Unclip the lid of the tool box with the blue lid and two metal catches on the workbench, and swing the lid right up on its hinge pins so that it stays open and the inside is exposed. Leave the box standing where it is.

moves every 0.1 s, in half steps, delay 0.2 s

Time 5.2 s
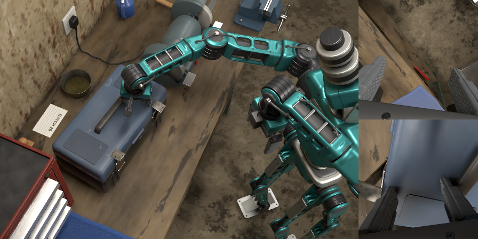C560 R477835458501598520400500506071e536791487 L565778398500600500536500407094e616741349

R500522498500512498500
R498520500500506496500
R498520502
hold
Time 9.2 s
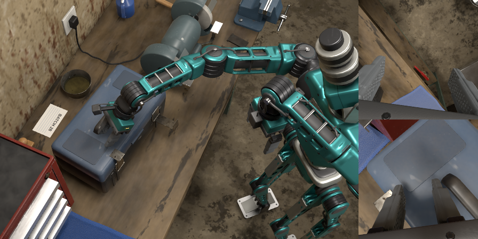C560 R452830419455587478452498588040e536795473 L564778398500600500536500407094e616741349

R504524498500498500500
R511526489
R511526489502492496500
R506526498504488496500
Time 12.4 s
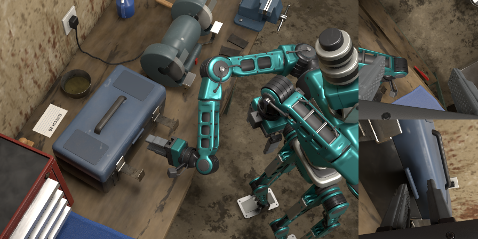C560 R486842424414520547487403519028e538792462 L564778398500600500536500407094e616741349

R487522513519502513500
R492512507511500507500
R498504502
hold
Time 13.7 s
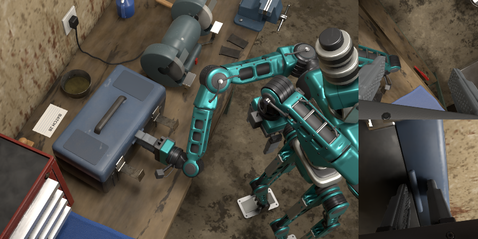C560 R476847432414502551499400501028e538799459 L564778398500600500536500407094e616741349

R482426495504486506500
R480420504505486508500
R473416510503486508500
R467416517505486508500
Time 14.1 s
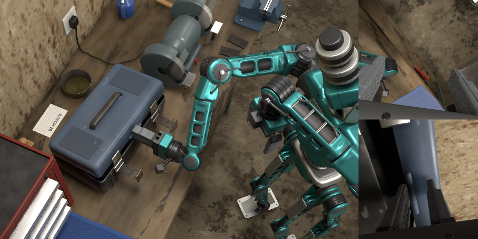C560 R474835431411499546500400499028e538791463 L564778398500600500536500407094e616741349

R461420521505486508500
R458428525504486506500
R456438527504488506500
R456452525504490506500
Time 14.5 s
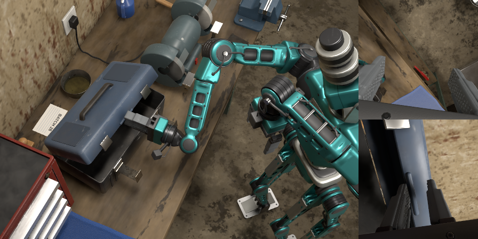C560 R467817434407493536506400496028e539779472 L565778398500600500536500407094e616741349

R462472523502492504500
R467490519502494502500
R469500518
R473500516500498500472
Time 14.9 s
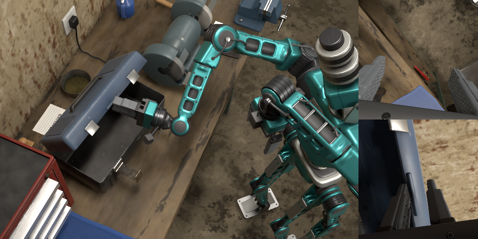C560 R458806439405489528510401494027e541774480 L565778398500600500536500407094e616741349

R483500511
R490502507
R494504502
hold
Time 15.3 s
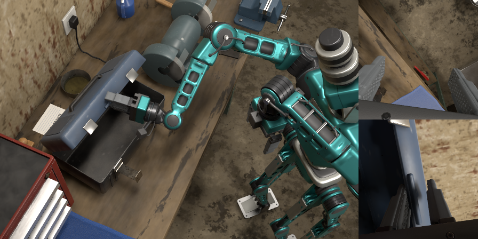C560 R453806443404489526510401494027e540775482 L564778398500600500536500407094e616741349

hold
hold
hold
hold
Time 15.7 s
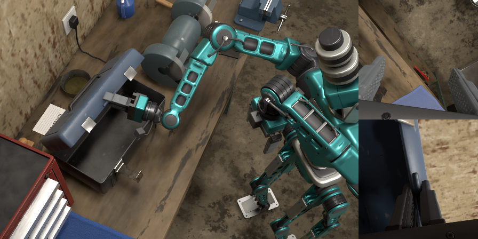C560 R452806444404487526512401493013e540775482 L564778398500600500536500407094e616741349

R490492505496500494500
R475484514493500490500
R454474526493500490500
R438470535493500490500
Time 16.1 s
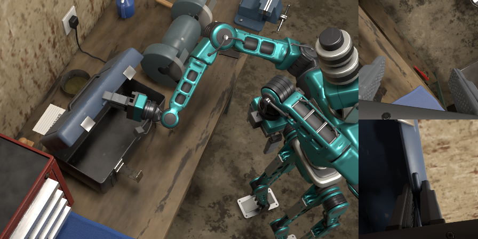C560 R450805445404490526509401495013e540775482 L564778398500600500536500407094e616741349

R427474542493500488500e495516518
R421482546493502486500
R419492546493500486500
R423502544493500486500
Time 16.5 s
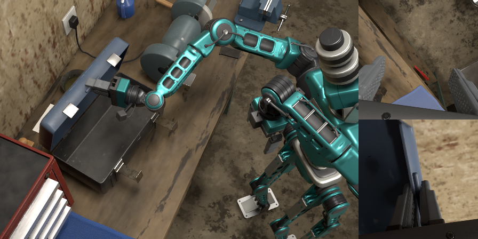C560 R436798453404500527500400500012e540775486 L565778398500600500536500407094e616741349

R433510537493500488500
R440514533495500492500
R450514526498500496500
R463512519500500498520
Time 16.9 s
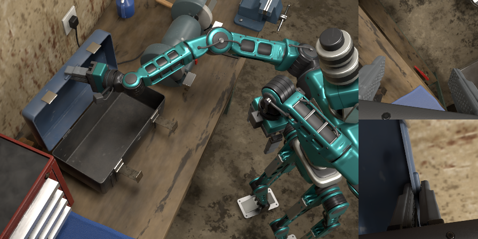C560 R420798462405513527488401507012e538782483 L565778398500600500536500407094e617741349

R479508510
hold
hold
hold
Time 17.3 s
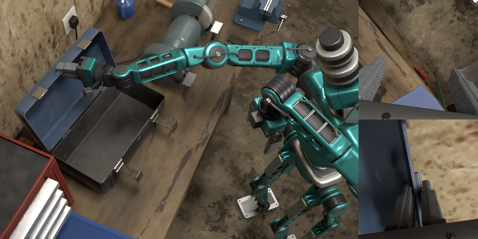C560 R414800466405518526484402509019e536790475 L565778398500600500536500407094e616741349

hold
R502500498
R517496493
R537492487500500500540
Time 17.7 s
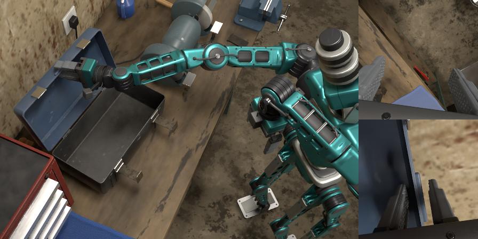C560 R414800466405515526486401508032e536791474 L564778398500600500536500407094e616741349

R559488480498500500540
R576488470500500500540
R584486468500500500540
R582486468500500500540
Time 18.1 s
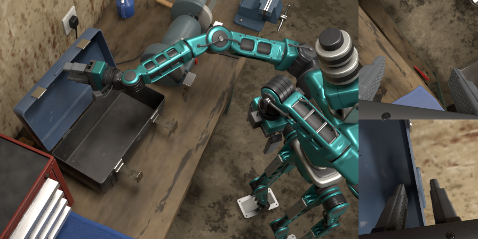C560 R424798462405515526487401508040e538782484 L564778398500600500536500407094e616741349

R570486473500502500540
R551490480
R529494486
R512498495
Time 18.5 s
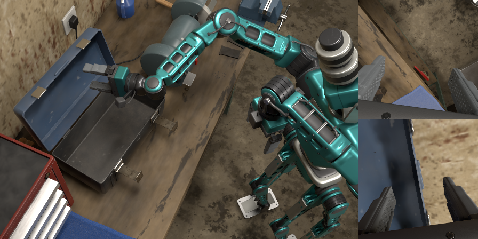C560 R440795455405514526487401508076e542772493 L564778398500600500536500407094e616741349

hold
R500500500
hold
hold
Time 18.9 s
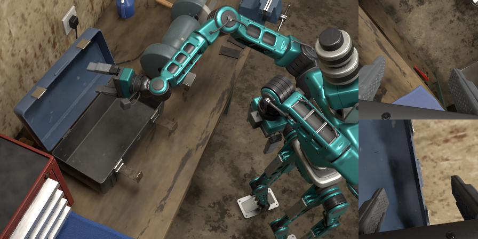C560 R443795454405515527487401508093e543771494 L564778398500600500536500407094e616741349

hold
hold
hold
hold
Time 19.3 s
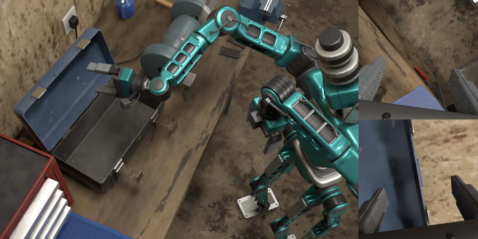C560 R443795454405515527487401508093e543771494 L564778398500600500536500407094e616741349

hold
hold
hold
hold
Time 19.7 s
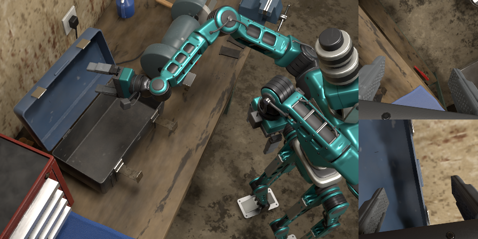C560 R443795454405515527487401508093e543771494 L564778398500600500536500407094e616741349

done
